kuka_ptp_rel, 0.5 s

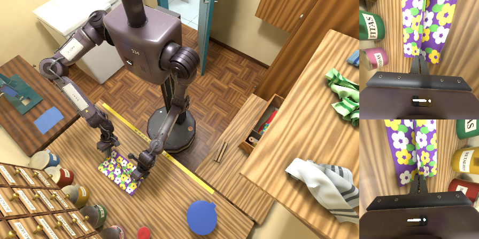R joints 79 18 -124 88 -29 -38 60, 545 -29 881, 57 13 -81, 82 -5 57, 2. L joints -2 -5 8 94 -14 -58 -91, 560 210 884, 56 -12 -82, -82 5 -57, 3. Torso joints 861. Base. Camera 481 486 1879, -33 -25 -91, -54 84 -4

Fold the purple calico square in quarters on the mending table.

R: PTP_REL {A1 -2.24, A2 -0.46, A3 -1.83, A4 1.63, A5 3.01, A6 -5.23, A7 -0.15}
R: GRIP(0.1)
L: PTP_REL {A1 -4.03, A2 -0.13, A3 0.57, A4 0.82, A5 -0.95, A6 4.62, A7 -0.10}
L: GRIP(5.4)
